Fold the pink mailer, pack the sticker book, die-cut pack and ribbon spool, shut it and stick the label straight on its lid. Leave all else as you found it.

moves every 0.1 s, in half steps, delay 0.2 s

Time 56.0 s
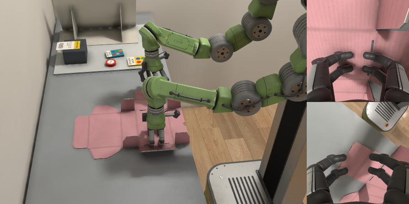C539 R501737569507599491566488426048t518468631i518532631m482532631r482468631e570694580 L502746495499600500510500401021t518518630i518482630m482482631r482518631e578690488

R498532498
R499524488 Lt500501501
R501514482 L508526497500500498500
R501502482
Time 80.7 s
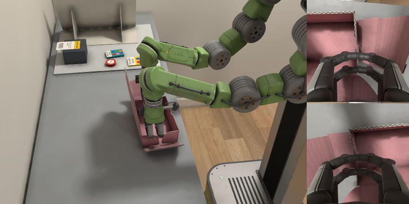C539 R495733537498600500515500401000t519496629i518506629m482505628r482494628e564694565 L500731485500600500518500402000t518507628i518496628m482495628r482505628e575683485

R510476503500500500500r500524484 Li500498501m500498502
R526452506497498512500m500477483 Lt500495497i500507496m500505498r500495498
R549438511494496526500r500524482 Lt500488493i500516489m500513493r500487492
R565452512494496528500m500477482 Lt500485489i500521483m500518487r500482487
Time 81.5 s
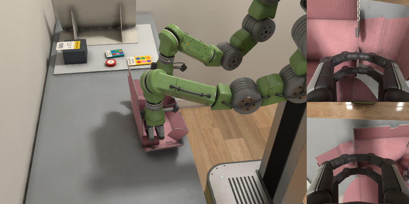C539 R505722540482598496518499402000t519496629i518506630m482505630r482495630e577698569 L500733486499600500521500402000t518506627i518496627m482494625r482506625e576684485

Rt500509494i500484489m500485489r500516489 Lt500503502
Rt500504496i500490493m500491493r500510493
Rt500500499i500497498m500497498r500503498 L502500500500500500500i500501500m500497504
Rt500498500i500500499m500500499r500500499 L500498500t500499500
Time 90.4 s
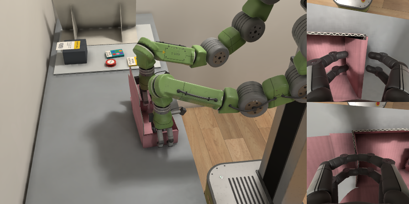C539 R495734538504600501521500402000t519495628i518505630m482507629r482495626e562691565 L508740490501600500524500403043t518530632i518471632m482471633r482527631e583689487

L500500498m500507498r500495499
hold
L500500498t500498500m500505499r500498500
Lt500498500i500503499m500504499r500498500
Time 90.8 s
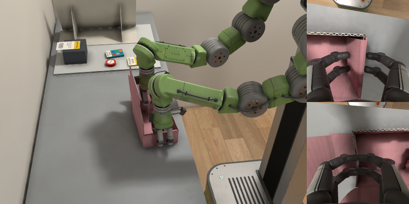C539 R495734538504600501521500402000t519495628i518505630m482507629r482495626e562691565 L508740490501600500524500403033t518524629i518476630m482475630r482522629e583689487

Li500503499m500504499r500498500
Lt500498500i500504499m500505499r500497500
Lt500498500i500504499m500505499
L500498498t500498500i500504499m500505499r500498500
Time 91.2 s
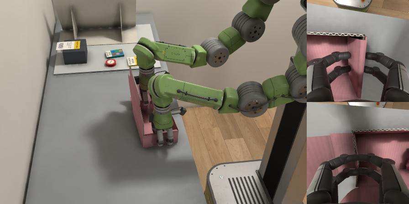C539 R495734538504600501521500402000t519495628i518505630m482507629r482495626e562691565 L508740490501600500524500403029t518522629i518478629m482477630r482520629e583689487

Lt500498500i500504500m500505499r500498500
Lt500498500m500505499r500498500
L500500498t500498500i500504500m500505499r500498500
L500500496t500497499i500504498m500505498r500497499
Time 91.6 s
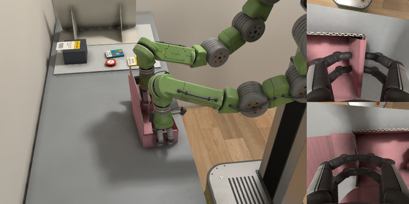C539 R495734538504600501521500402000t519495628i518505630m482507629r482495626e562691565 L508740490501600500524500403024t518520629i518480629m482479630r482517629e583689487

Lt500497499i500505498m500506498r500496499
Lt500496499i500506498m500507497r500495499
L500500496i500507497m500508497r500495498
Lt500497499i500508497m500509497r500494498
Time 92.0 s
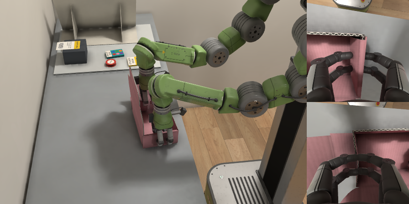C539 R495734537504600501521500402000t519495628i518505630m482507629r482495626e562691565 L508740489501600500524500403019t518517629i518482629m482481630r482516629e583689486

L502500496t500496498m500509496r500493497
Li500509496m500510496
Lt500496498i500510495m500511495r500492496
L500500498t500495498i500511495m500512494r500491496
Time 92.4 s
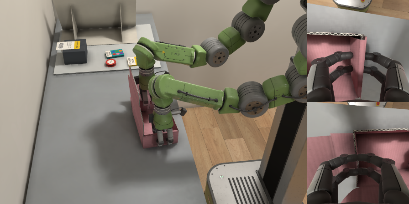C539 R495734538504600501521500402000t519495628i518505630m482507629r482495627e562691565 L508740489501600500524500403018t518516629i518482630m482482630r482515629e583689486

Lt500495497i500512494r500491495
Lm500513493r500490495
Lt500494497i500513494m500514493r500489495
L500502498i500514493r500488494
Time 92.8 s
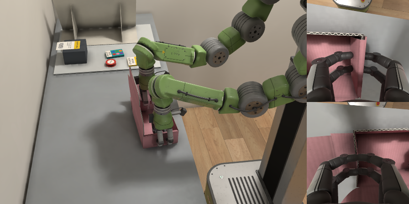C539 R495734538504600501521500402000t519495628i518505630m482507629r482495627e562691565 L508740489501600500524500403017t518515629i518482630m482482630r482515629e583689486

L500510498498500500500t500493496i500515492m500515491r500488493
L500520498494500500500m500516491r500487493
L502528498490500497500t500492496i500515492r500486493
Rm500478484 L502536498488500495500t500492496i500515493m500516492r500486493
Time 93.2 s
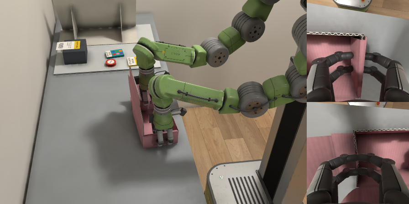C539 R495734538504600501521500402000t519495628i518505630m482506629r482495627e562690565 L508740489500600500524500403016t518515629i518483629m482482629r482515628e584689486

Rr500521486 L502540500490500495500r500486493
L502538500492500495500t500493497i500511496
L502526502
Lt500493498i500510497m500511497r500486494
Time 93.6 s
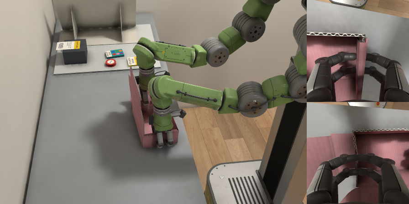C539 R495734537504600501521500402000t519495628i518505630m482505628r482495627e561690564 L508744488501600493523493403006t518512626i518490624m482490624r482512626e583690487

hold
Lt500492497i500511496m500512496r500485493
hold
R504514504 L502518502t500491496i500512495m500513494r500483492
R504508504 L502508502
R504500502t500512492i500479484m500481486r500519487 L502502502t501490495i500513493m500514493r500482490
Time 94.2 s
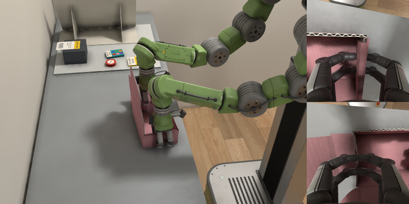C539 R495734537504600501521500402000t519495628i518505630m482505628r482495628e561690564 L508744488501600492523492403006t518512626i518491624m482490625r482512626e583690488

R504490502500500498500t500505497i500489492m500490494r500510495
R504476502t500496501i500503499m500503500r500497501
R504458502500500502500t500493502i500508501m500507502r500492503
R499446514i500508501m500507502
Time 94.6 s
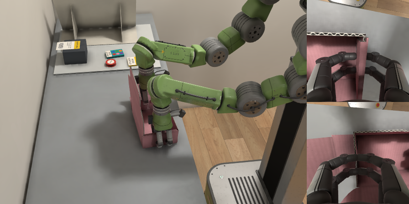C539 R495732538505600501521500402000t519494628i518505630m482506629r482495628e562690565 L508743488502600492523492403006t519512627i518491625m482490625r482512627e583690488

R493440538t500493502i500508501m500507501r500492502
R488442561500500502500m500505501
R485454575t500494500i500506500m500506500r500494500
R483468581t500497500i500504500m500504500r500496500
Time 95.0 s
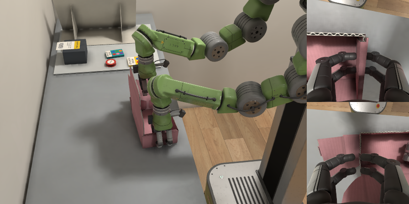C539 R494721543504600501521500402011t519486630i518513631m482513630r482487631e561684566 L508743488502600492523492403006t519512627i518490625m482490625r482512627e583690488

R482480585500500500500t500495500i500506500m500505500r500494500
R482492587500500502500i500503500r500496500
R482502589t500494500i500506500m500506500r500494500
R482516585t500497500i500503500m500503500r500497500
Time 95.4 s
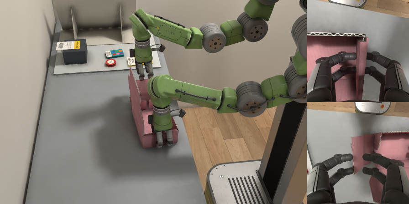C539 R490715560503600500522499402022t519481631i518519631m482519631r482481631e560678573 L508743488502600492523492403006t519512627i518490625m482490625r482512627e583690488

R485532577500498502500t500494500i500506500m500506500r500494500
R488552561t500497500i500503500m500503500r500497500
R493570540502500504500t500494500i500506500m500506500r500494500
R497580522t500498500i500503500m500503500r500497500
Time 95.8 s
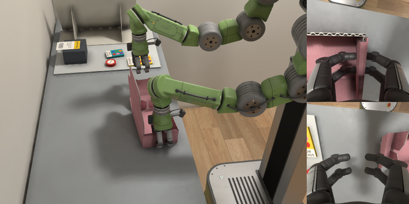C539 R486720577502600500522499403033t519475631i518524631m482524631r482476631e558681580 L508743488502600492523491403006t519512627i518490625m482490625r482512627e583690488

R499584510500500504500t500494500i500506500m500506500r500494500
R505574488
R513558457 Lt499490494i501514491m501514492r501482489
R517532433i500502500
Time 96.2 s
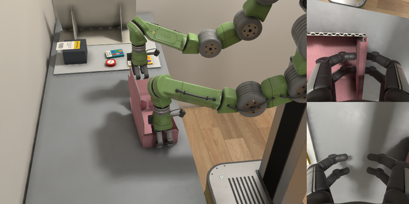C539 R485737582501600500522499403043t519470631i518529631m482529631r482471631e560690583 L508743488502600492523491403006t519512627i518490625m482490625r482512627e583690488

R519508425
R519476427
R516444435
R514420443
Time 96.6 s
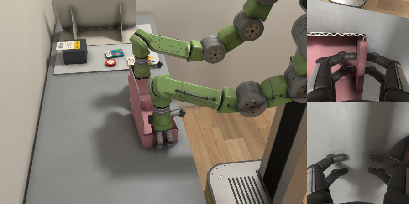C539 R488742568500600500522500402048t519468630i518532631m482532631r482468631e563695578 L508743488502600492523491403006t518512627i518490625m482490625r482512627e583690488

R514410445
R514424443
R514454439
R516484439504500500500t500499503i500504504m500503503r500497503
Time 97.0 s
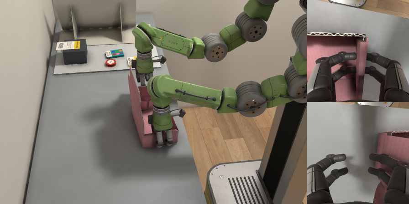C539 R491726556499600500522500402048t519468630i518532631m482532631r482468631e563690573 L508743488502600492523491403006t518512627i518490625m482490625r482512627e583690488

R514502443512500503500
R514514447510500501500t500498503i500505504m500503503r500497503
R513526451502500500500i500504503m500502502
R511536463494500500500i500504502
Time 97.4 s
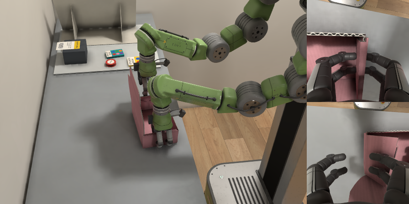C539 R494723544498600505522505403051t519467633i518533634m482534633r482466633e563686567 L508743488502600492523491403006t518512627i518490625m482490625r482512627e583690488

R508546476490500497500i500504502m500500501
R503550490492500497500t500500501
R502548500496500500500
R502540504t500502497i500498498m500498498r500502499
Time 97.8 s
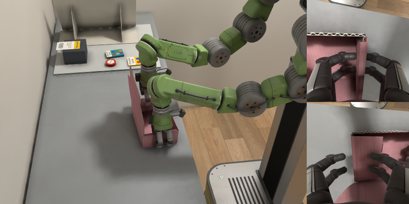C539 R495731537500600501522501402054t519465634i518535635m482535635r482465634e563690564 L508743488502600492523492403006t518512627i518490625m482490625r482512627e583690488

R502532504t500504498i500493499m500494499r500507499
R500522504t500504498i500492498m500494499r500507498
R500510504m500495500r500506499
R500502504
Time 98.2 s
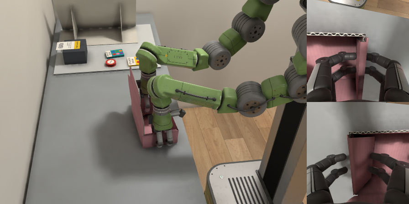C539 R495739537500600500522500403049t519468633i518533635m482532633r482468634e565694565 L508743488502600492523492403006t518512627i518490625m482490625r482512627e583690488

R500500504
Rt500502498i500496497m500496497r500502497
hold
Rt500502498i500496497m500496497
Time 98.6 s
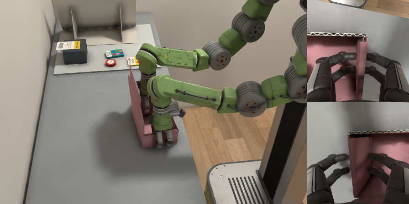C539 R495740537500600500522500402045t519470632i518531634m482530634r482472633e565695566 L508743488502600492523492403006t518512627i518490625m482490625r482512627e583690488

R502498504t500505499i500493496m500493497r500505498
Rt500505499
hold
R500500502t500502500m500495499
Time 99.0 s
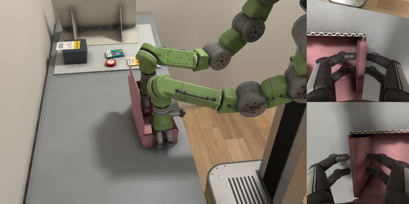C539 R495740538500600500522500402036t519474630i518527631m482527630r482476629e565695566 L508743488502600492523492403006t518512627i518490625m482490625r482512627e583690488

Rt500502500i500497499m500496499r500502500
Ri500497499m500496499
Rt500502500i500496500m500495499r500502500 Lt500491495i501515491m501514492r501482489
Rt500502500r500502500 Li501515491m501514492r501482489
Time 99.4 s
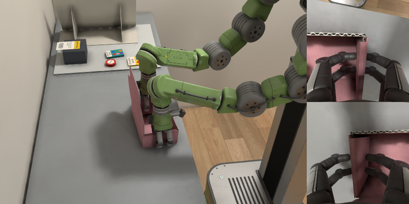C539 R495740538500600500522500403030t519477630i518524629m482524630r482479629e565695566 L508743488502600492523492403006t518512627i518490625m482490625r482512627e583690488

Rt500502500i500496500m500495499r500502500 Li501515491m501514492r501482489
Rt500503500i500496499m500495499r500503500 Li501515491m501514492r501482489
Ri500496499 Li501515491m501514492r501482489
Ri500496499m500495499r500503500 Li501515490m501514491r501482489
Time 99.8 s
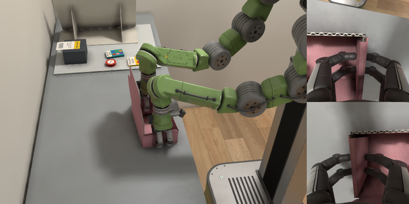C539 R495740538500600500522500403026t519480630i518521630m482521630r482481629e565695566 L508743488502600492523492403006t518512627i518490625m482490625r482512627e583690488

R502496504t500502499i500495498m500495498r500503499 Li501515490m501514491r501482489
Rt500503499i500495498m500494498r500504499 Li501515490m501514491r501482489
R500498504t500504499i500494498m500493498r500505499 Li501515490m501514492r501482489
R500498504t500504499i500493498m500493498r500506498 Li501515490m501514492r501482489
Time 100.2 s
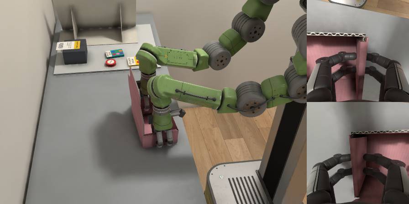C539 R495740538500600500522500402020t519482629i518519629m482519629r482483629e565695566 L508743488502600492523492403006t518512627i518490625m482490625r482512627e583690488

R500498504t500504499i500493498m500492498r500506498 Li501515490m501514492r501483489
R500498504i500492497m500491496r500507497 Li501515490m501514492r501482489
Rt500504498i500491496m500490496 Li501515490m501514492r501483489
R500500504m500490495r500508496 Li501515490m501514492r501483489
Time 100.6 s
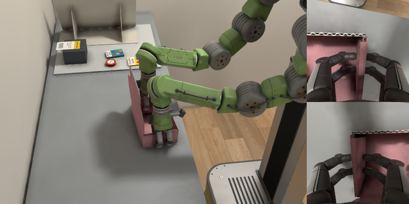C539 R495740538500600500522500403017t519484629i518517629m482517630r482485629e565695566 L508743488502600492523492403006t518512627i518490625m482490625r482512627e583690488

Rt500505497i500490495r500509495 Li501515490m501514492r501483489
Ri500489495m500488494 Li501515490m501514492r501483489
Rt499506497i500488494r500510495 Li501515490m501514492r501483489
Rm500487493r500511494 Li501515490m501514492r501483489
Rt500507496i500487493m500486492 Li501515490m501514492r501483489
Ri500486493m500485492r500512493 Li501515490m501514492r501483489
R500504504t500508496i500485492r500513493 Li501515490m501514492r501483489
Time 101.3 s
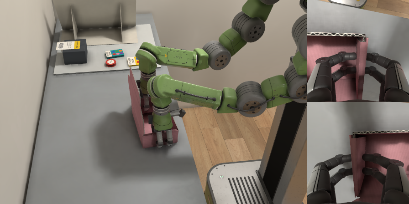C539 R495740538500600500522500403016t518485629i518517629m482517630r482485629e565695566 L508743489502600492523492403006t518512627i518490625m482490625r482512627e583690488

R500514504504500502500t500508495m500484491r500513492 Li501515490m501514492r501483489
R502524504508500503500i500484491m500483491r500514492 Li501515490m501514492r501483489
R502532504512500501500t500509495m500483491r500515492 L502504500i501515490m501514492r501483489
R502540504512502501500t500510495i500483492r500516491 Li501515490m501514492r501483489
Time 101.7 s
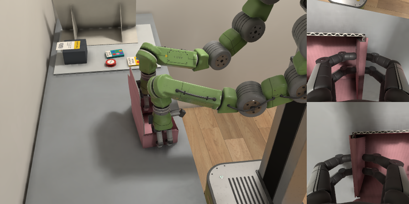C539 R495740538499600501523501403016t519485629i518517628m482517629r482485629e565695566 L508743489502600492524492403006t518512627i518490626m482490626r482512627e583690488

R502544504510502501500t500511495m500482492r500517491 Li501515490m501514492r501483489
R502546506508502499500 Li501515489m501515491r501483489
Rt500513495i500483494m500482492r500519490 Li501515489m501515491r501483489
Li501515489m501515491r501482489
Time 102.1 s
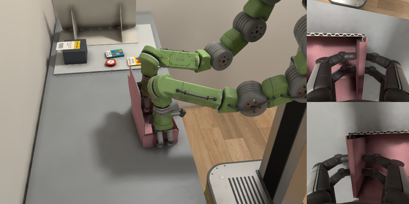C539 R495741538496600506522507403016t519483628i518516625m482516626r482484628e565695565 L508743489502600492524492403006t518512627i518490626m482490626r482512627e582690488

Rt500514494i500482494m500481492r500521489 Li501516489m501514491r501482489
Li501516489m501515491r501482489
Rt500515493i500481493m500480491r500522488e506478502 Li501516489m501515491r501482489
Li501516489m501515491r501482489
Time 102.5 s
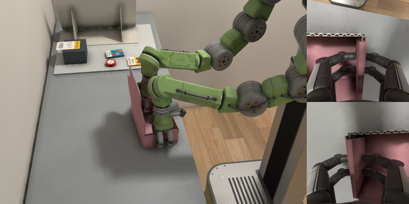C539 R495741538496600507523508403015t519484628i518515624m482515625r482484627e565695564 L508743489502600492524492403006t518511627i518490626m482490626r482512627e582690488

Rt500511496i500487496m500486495r500518492 Li501515489m501514491r501482489
R504532500508500499500 Li501515489m501515491r501482489
R504538498518502499500 Li501515489m501515491r501482489
R504542498520502499500 Li501515489m501515491r501482489
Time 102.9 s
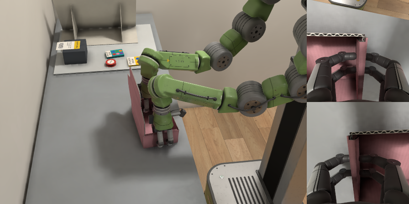C539 R495743539496600508522509403006t519487627i518509623m482510623r482488626e565695564 L508743489502600492524492403006t518512627i518490626m482490626r482512627e583690488

R504542500514502499500 Li501515489m501515491r501482489
R504540500508502497500 Li501515489m501515491r501482489
Li501515489m501515491r501482489
Li501515489m501515491r501482489
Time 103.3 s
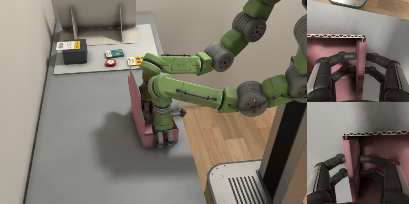C539 R494743539493598518521520404006t519487627i518509622m482509622r482487626e566695562 L508743488502600492524492403006t518512627i518490626m482490626r482512627e582690488

Li501515489m501515491r501482489
Li501515489m501515491r501482489
R504526502 Li501515489m501515491r501482489
R504506502 Li501515489m501515491r501482488
R504500500 Li501515489m501515491r501482489
R504502500 Li501515489m501515491r502482489
